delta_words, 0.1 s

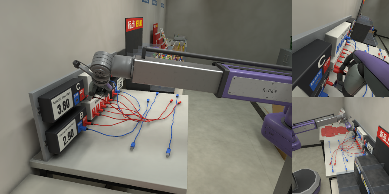R -220 332 753, -44 90 4, 19 5 98, 0, tips 18 36 104, 19 59 104, 7 32 72, -8 29 66, -17 31 58. Base. Camera 1354, 1 39 92, 100 -2 0

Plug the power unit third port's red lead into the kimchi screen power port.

R right 0 tipaway 0t500502499i501496498m500501503r500500501l501500504
